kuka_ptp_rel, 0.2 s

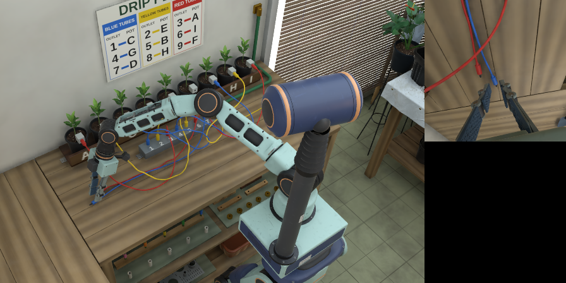R joints -12 71 51 65 -41 50 -40, 537 471 53, -1 33 -94, -100 -9 -2, 26. Torso joints 368. Base. Camera -536 780 1486, 54 -41 -73, -58 -82 4

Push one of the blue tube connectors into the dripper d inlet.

PTP_REL {A1 -0.01, A2 0.59, A3 0.10, A4 -0.56, A5 -0.04, A6 0.19, A7 -0.92}
